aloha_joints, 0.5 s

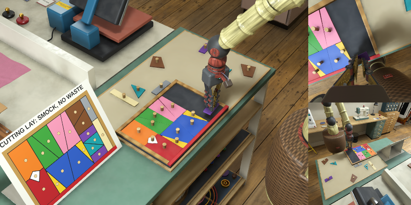R joints -17 -3 38 109 1 36 33, 441 131 87, 0 1 -100, -29 -96 -1, 11. Torso joints 243. Base. Camera -300 1231 1354, 50 -52 -69, -73 -69 -1
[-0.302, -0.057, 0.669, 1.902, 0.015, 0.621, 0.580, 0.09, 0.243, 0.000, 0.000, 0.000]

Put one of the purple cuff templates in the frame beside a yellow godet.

[-0.305, -0.009, 0.701, 1.886, 0.013, 0.563, 0.638, 0.00, 0.243, 0.000, 0.000, 0.000]
